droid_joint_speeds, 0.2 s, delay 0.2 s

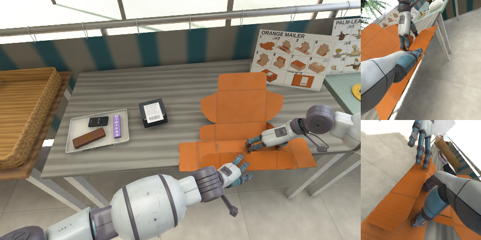R joints 63 48 -67 107 74 -49 -46, 609 -90 802, 22 1 -98, 2 100 1, 103, tips 19 -3 154, 27 121 155, 6 121 155. L joints 58 61 -77 132 29 -49 34, 451 116 807, 2 0 -100, -69 72 -1, 36, tips 72 -128 92, 38 -178 119, 4 -192 119. Torso joints 504. Base. Camera 167 278 1590, 63 -1 -78, -7 -100 -4

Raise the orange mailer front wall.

[0.00, 0.00, 0.00, 0.01, 0.00, 0.00, 0.00, 0.12, 0.000, 0.000, 0.000, -0.003, 0.007, -0.002, 0.000, 0.000, 0.000, -0.68, 0.31, 0.14, 0.18, -1.03, 0.78, 0.34, 0.69, 0.000, 0.000, 0.000, 0.000, 0.000, 0.000, 0.005, 0.000, 0.008, 0.000, 0.000, 0.000, 0.00]
